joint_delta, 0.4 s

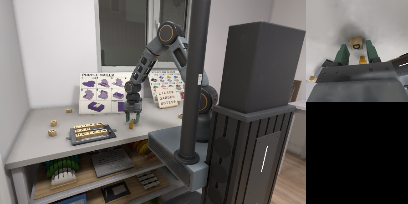R joints -28 26 121 1 34 64, 397 184 770, 0 0 -100, -60 -80 0, 47. Torso joints 388. Base. Camera -454 525 1119, 85 -47 -26, -48 -88 3

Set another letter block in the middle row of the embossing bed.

R501508500500492499478 B500500500
